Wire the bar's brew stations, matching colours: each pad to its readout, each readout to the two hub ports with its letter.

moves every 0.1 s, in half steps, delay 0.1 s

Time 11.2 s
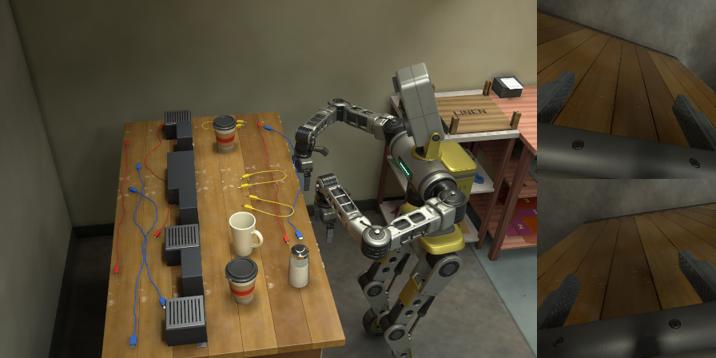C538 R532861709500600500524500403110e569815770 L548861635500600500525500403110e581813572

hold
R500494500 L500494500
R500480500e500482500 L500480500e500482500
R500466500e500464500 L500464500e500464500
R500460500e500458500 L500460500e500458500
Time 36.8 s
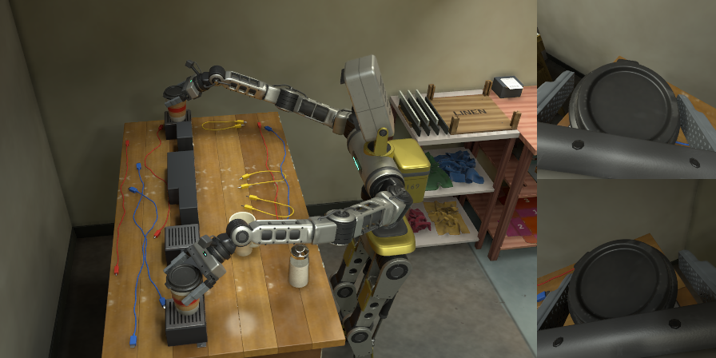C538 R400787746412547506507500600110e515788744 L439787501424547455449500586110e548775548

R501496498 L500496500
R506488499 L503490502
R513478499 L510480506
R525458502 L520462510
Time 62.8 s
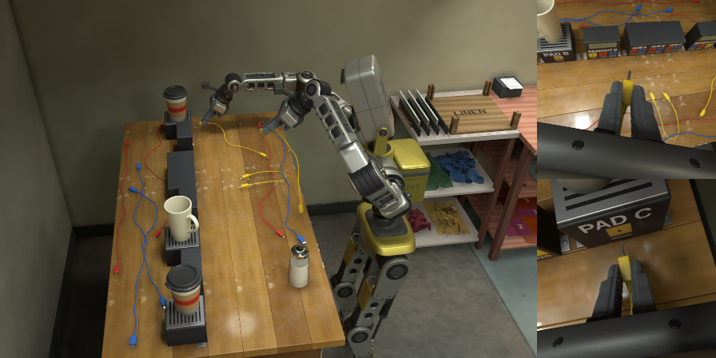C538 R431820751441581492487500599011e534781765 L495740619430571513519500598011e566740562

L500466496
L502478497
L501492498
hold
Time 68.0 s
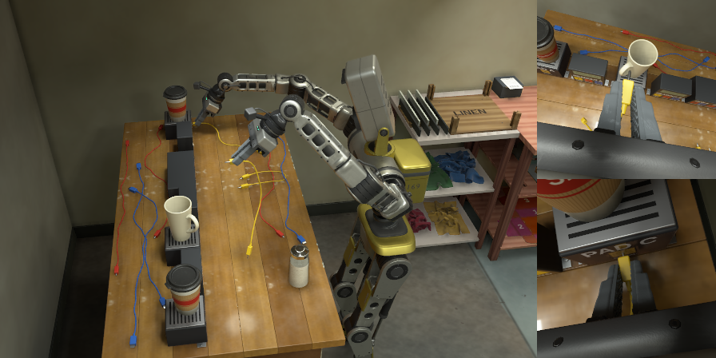C538 R424820750444582492486500599011e526781757 L474736565430571490485499599011e563747556

L481540452
L485552464
L486560470
L490566467
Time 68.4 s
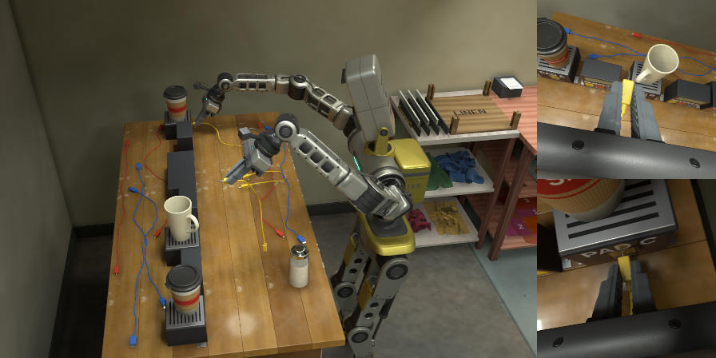C538 R424820750444582492486500599011e526781757 L472745555430570489485500599011e565752548

L492570461
L494574451
L493576444
L496578440
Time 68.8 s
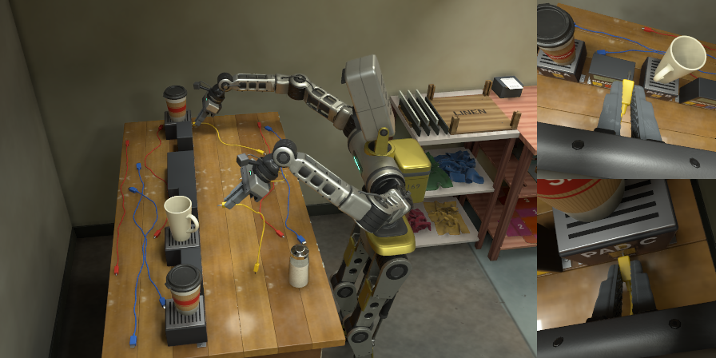C538 R424820750444582492486500599011e526781757 L471762544430570489485499599011e569762539

L498578437
L499578438
L499580438
L501582439
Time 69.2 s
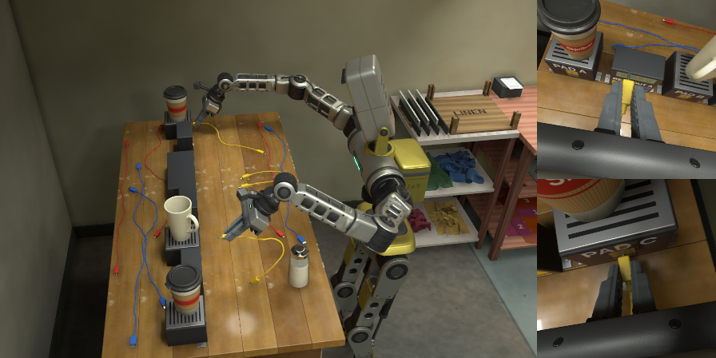C538 R424820750444582492486500599011e526781757 L471780530430571490485499599011e574772532

L501582439e526534481
L499582442
L496580443
L495582445
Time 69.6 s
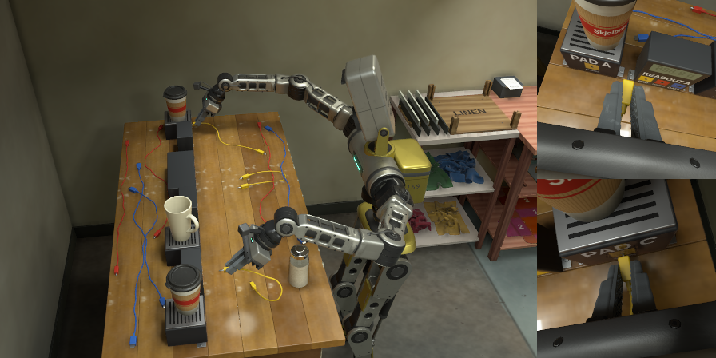C538 R424820750444582492486500599011e526781757 L472795518430571490485499599011e579780529

L491580447
L485576457
L481570466
L479556477
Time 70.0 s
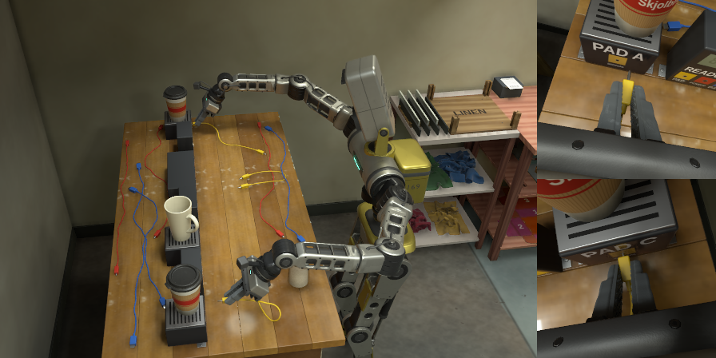C538 R424820750444582492486500599011e526781757 L470812508430571490485499599011e578785528

L479542484
L484526492
L488514500
L492506502
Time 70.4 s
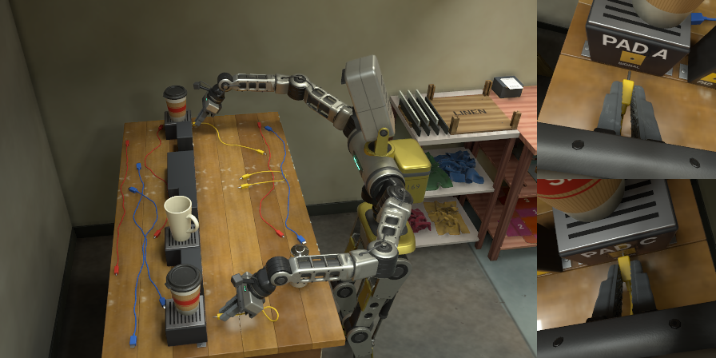C538 R424820750444582492486500599011e526781757 L467820505430570489485499599011e575787529

hold
hold
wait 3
L494504498
hold
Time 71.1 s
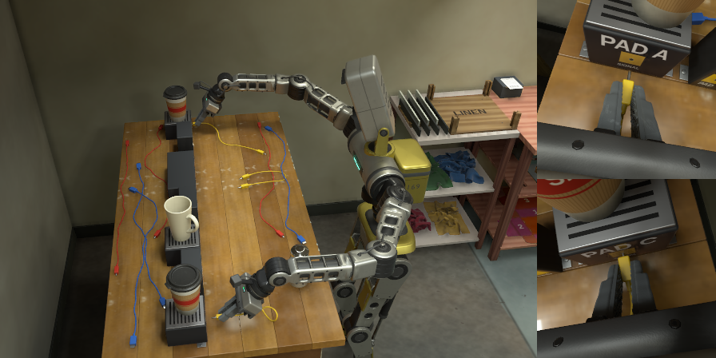C538 R424820750444582492486500599011e526781757 L467820505430571489485499599011e574787529

hold
hold
R481502497500500504500 L487502499498500499500
R476502497 L478502498
R472504496500500507500 L477502499
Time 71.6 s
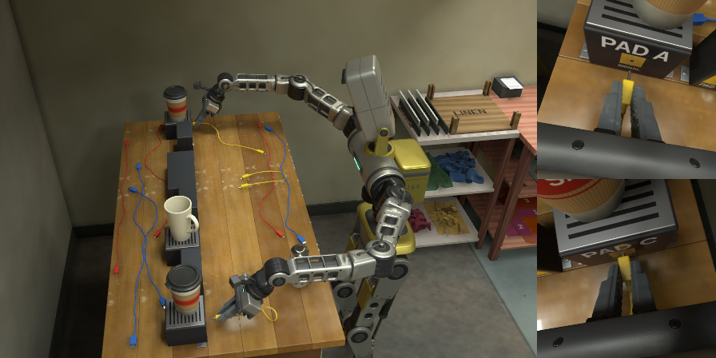C538 R423820750444582491485500599011e525782756 L465820505430571489485500599011e572787530

R472504496 L479502499
R469504497 L482502498
R466504495499502509500 L479506499499500502500
R464504496 L475506498
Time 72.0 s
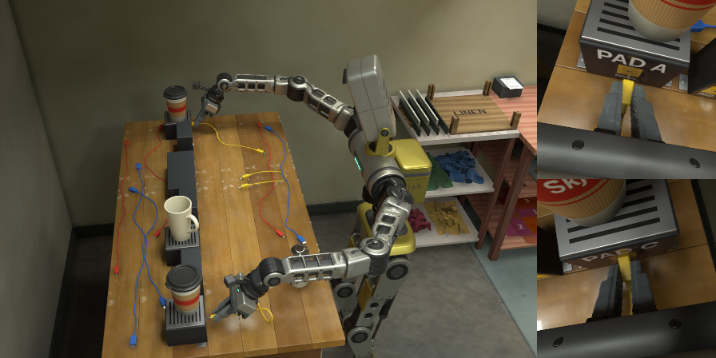C538 R423820750443582491486501599011e524782755 L463820504430570489485500599011e569787531

R467504496 L471504498
R481502497500500504500
R493502500502500501500
R494502498
